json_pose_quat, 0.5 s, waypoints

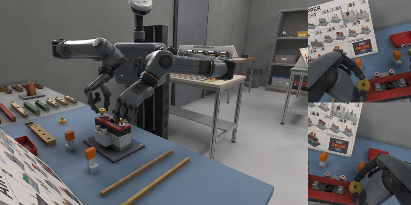R 539 126 128, 15 34 -93, 87 -49 -4, 9, tips 16 29 123, 25 65 124, 6 44 66, -13 41 58. L 577 257 129, -7 -37 -93, -100 6 5, 9, tips 15 -29 123, 25 -64 125, 6 -44 66, -13 -41 57. Base. Camera 1068 626 375, -85 -44 -30, -46 89 0
{"right": {"position": [0.539, 0.126, 0.128], "rotation": [0.114, -0.849, -0.492, -0.152], "gripper": 0.009, "thumb": [0.016, 0.029, 0.123], "index": [0.025, 0.065, 0.124], "middle": [0.006, 0.044, 0.066], "ring": [-0.013, 0.041, 0.058]}, "left": {"position": [0.577, 0.257, 0.129], "rotation": [0.155, 0.678, -0.710, 0.111], "gripper": 0.009, "thumb": [0.015, -0.029, 0.123], "index": [0.025, -0.064, 0.125], "middle": [0.006, -0.044, 0.066], "ring": [-0.013, -0.041, 0.057]}, "base": [0.000, 0.000, 0.000]}

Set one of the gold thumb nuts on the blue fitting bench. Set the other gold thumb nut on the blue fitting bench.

{"right": {"position": [0.541, 0.120, 0.145], "rotation": [0.118, -0.851, -0.488, -0.153], "gripper": 0.000, "thumb": [0.019, 0.044, 0.119], "index": [0.024, 0.051, 0.120], "middle": [0.006, 0.045, 0.064], "ring": [-0.013, 0.042, 0.057]}, "left": {"position": [0.585, 0.263, 0.147], "rotation": [0.155, 0.682, -0.706, 0.112], "gripper": 0.000, "thumb": [0.020, -0.045, 0.118], "index": [0.024, -0.048, 0.119], "middle": [0.006, -0.045, 0.064]}}
